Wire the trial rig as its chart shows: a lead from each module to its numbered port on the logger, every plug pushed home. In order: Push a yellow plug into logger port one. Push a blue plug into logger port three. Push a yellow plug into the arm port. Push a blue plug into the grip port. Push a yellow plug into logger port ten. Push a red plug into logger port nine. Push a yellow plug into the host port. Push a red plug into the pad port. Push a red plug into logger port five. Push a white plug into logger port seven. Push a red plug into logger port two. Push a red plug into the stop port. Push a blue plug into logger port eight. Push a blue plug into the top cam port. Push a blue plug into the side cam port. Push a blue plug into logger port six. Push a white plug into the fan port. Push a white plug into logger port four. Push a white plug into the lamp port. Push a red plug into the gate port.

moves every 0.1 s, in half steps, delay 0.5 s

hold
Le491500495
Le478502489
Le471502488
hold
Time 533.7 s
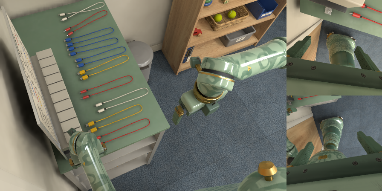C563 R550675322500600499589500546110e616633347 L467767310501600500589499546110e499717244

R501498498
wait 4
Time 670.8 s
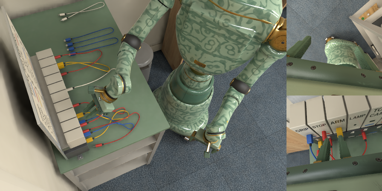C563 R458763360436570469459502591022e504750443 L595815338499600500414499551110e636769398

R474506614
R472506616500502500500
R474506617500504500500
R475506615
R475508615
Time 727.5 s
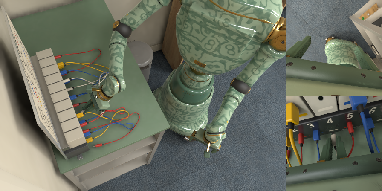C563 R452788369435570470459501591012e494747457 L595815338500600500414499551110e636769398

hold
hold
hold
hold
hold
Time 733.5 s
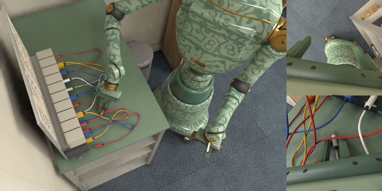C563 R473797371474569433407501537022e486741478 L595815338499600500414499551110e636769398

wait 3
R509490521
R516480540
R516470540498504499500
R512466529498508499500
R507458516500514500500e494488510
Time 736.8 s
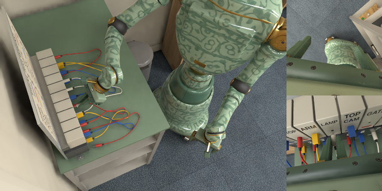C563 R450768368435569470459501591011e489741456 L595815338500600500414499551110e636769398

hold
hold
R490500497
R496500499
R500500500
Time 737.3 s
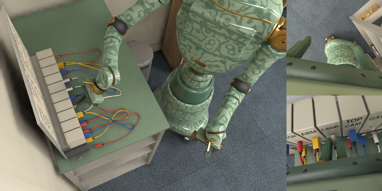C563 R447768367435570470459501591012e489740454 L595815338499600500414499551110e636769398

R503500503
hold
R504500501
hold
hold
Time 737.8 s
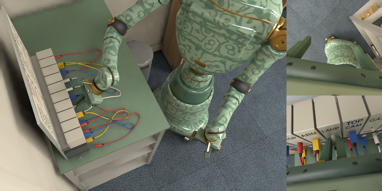C563 R447768367435570470459502591012e489740454 L595815338500600500414499551110e636769398

R504500501500500500510
hold
R503498503
hold
R503490503501500498500
R512476505
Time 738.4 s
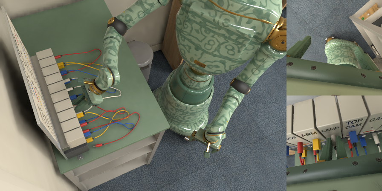C563 R447768367434569469459502591019e489740455 L595815338500600500414499551110e636769398

R517470501
R521476494500500497500
R528484479e505498478
R541490464500498500500e514500465
R557496449e527504450
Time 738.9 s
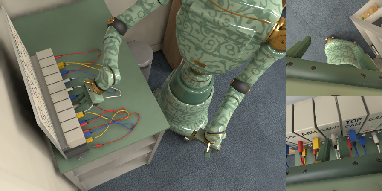C563 R448765367435569469459501591022e489740455 L595815338500600500414499551110e636769398

R573498433500496500500
R579504426
R579508423500496500500
R570516433
R558522447500496500500e535494456
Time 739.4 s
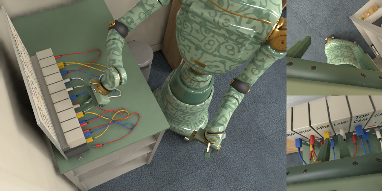C563 R458762360436570469458502591022e492740448 L595815338500600500414499551110e636769398

R544536461
R529550472
R520566483
R516576487
R511564493
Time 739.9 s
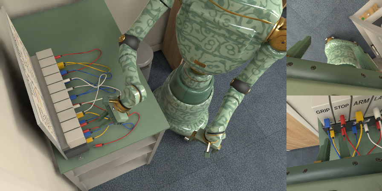C563 R477766341437571467455502589022e504741431 L595815338500600500414499551110e636769398

R504532498499498502500
hold
hold
hold
R488518492500502497500
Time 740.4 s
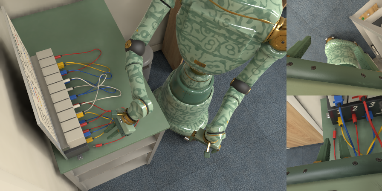C563 R482782337437571468455501589022e511742427 L595815338500600500414499551110e636768398

R475536484500504497500
R467544483
R468544486
R472540487
R476532488
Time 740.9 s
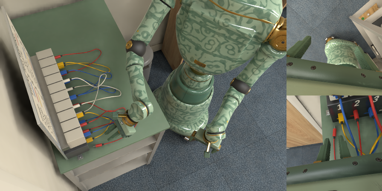C563 R481784337437571467455502589022e511742427 L595815338499600500414499551110e636768398

R481526492
R485518493
R493510496
R497502500
hold
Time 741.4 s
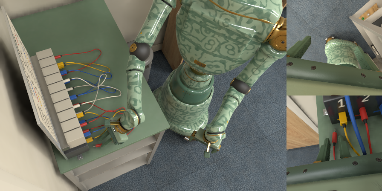C563 R473795332437571468457502590022e516737419 L595815338500600500414499551110e636768398

hold
R500500500500500500503
R500500500500500500479
hold
hold
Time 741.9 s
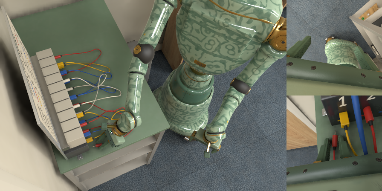C563 R471798331437571468456502590021e518735416 L595815338500600500414499551110e636768398

hold
hold
hold
R516480509
R531458516e457530547
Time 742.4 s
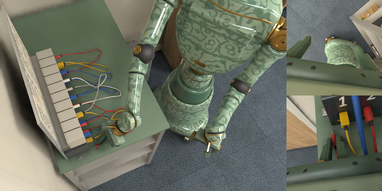C563 R471798331437571468457502590012e519734416 L595815338499600500414499551110e636768398

R539442522e460528547
R542438522e475522536
R543436521e487518528
R540438521e493514520
R527436521
R513436519
R497438519
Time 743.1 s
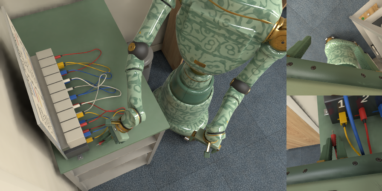C563 R477789335438571467456503590012e511740425 L595815338500600500414499551110e636769398

R486442522
R477456533
R469470542e473504532
R456482557500502500500e464506548
R446490572e457510563
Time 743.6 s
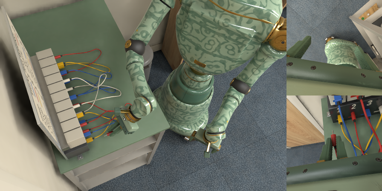C563 R484773340438571467456503590012e509743429 L595815338499600500414499551110e636769398

R439496584500502500500e455510575
R435496589e454504582
R434494590502504501500e457496584
R434494590e459490586
R432494589e460484590
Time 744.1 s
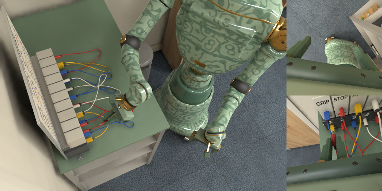C563 R476764351437571467456503590012e501744440 L595815338499600500414499551110e636769398

R436496585e465478588
R448498571500502500500e472476573
R460500556
R472512539
R478522529501502498500
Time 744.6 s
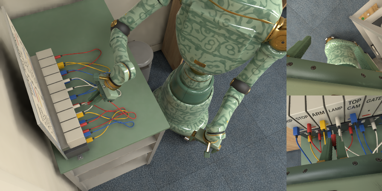C563 R459762374436570469457502590012e489743463 L595815338499600500414499551110e636769398

R483528520
R488522511
R485514503
R481506497
R488500495
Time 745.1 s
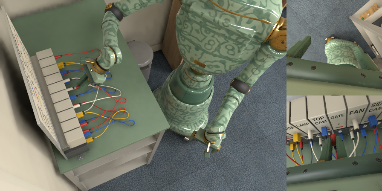C563 R448764389436570469458502591012e485739477 L595815338499600500414499551110e636769398

R497500497
hold
hold
hold
R497498500499500502500
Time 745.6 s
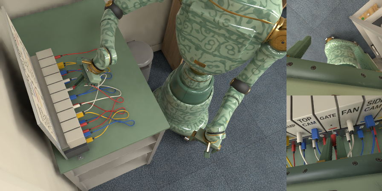C563 R443768390436571470459502591012e484739478 L595815338500600500414499551110e636769398

R496498499497500503500
R494498498498500506500
R494500498
R491500498
R488498495
R485498493
R484498494499500502500
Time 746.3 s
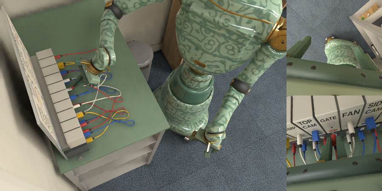C563 R443768390435569469459502591012e484739478 L595815338500600500414499551110e636769398

R481500492
R480500493
R478500492
R477500491
R481500492
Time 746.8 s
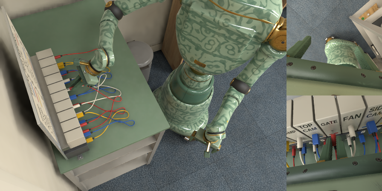C563 R440768388434568469459502591012e484739477 L595815338499600500414499551110e636769398

R484500494
R487500497
R493500499
R497500500
R500500503
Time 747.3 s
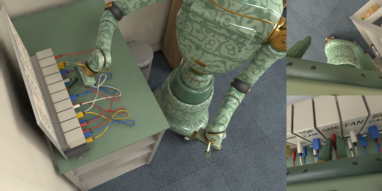C563 R438768387434569469459502591012e484738475 L595815338499600500414499551110e636769398

R502500501
hold
hold
R502500501500500500510
hold
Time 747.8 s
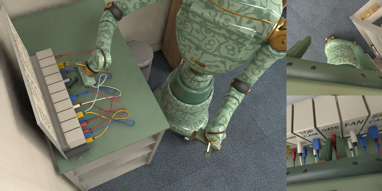C563 R438768387434568469459502591012e484738476 L595815338499600500414499551110e636769398

hold
hold
R506486502501500498500
R518464507502500494500
R529444512
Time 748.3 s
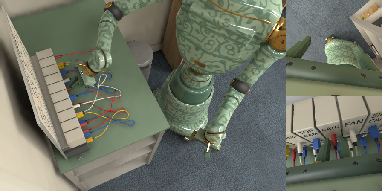C563 R438768388434568468459502591022e484738476 L595815338500600500414499551110e636769398

R540434515e489484507
R542434515504500493500
R541440511510500479500
R539446507515500470500
R536448504516500466500
R533448504517500465500e481456455
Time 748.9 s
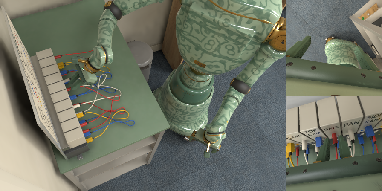C563 R442760389435570469459502591022e483736477 L595815338500600500414499551110e636769398

R533448504515500463500e473436464
R532450506516500466500e468422478
R526458506513500472500e472424489
R517470504508502481500e481442494
hold
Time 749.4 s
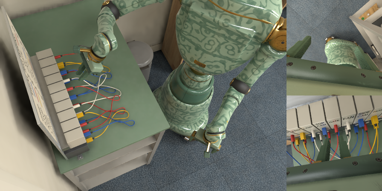C563 R452745392452584476458502591022e480730468 L595815338500600500414499551110e636769398

R503496503501500496500
hold
hold
hold
hold
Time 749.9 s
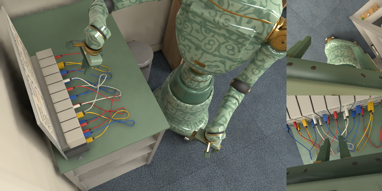C563 R459736393472595486459501591022e474715465 L595815338500600500414499551110e636769398

hold
hold
hold
hold
hold
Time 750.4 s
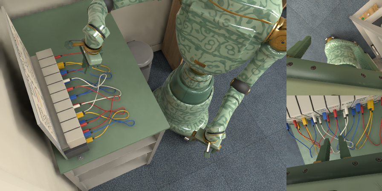C563 R459735393474595486459502591022e474715465 L595815338500600500414499551110e636769398

hold
hold
hold
hold
hold
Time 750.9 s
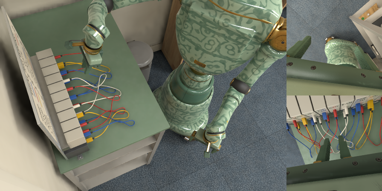C563 R459735393474595486459502591022e474715465 L595815338500600500414499551110e636769398

done
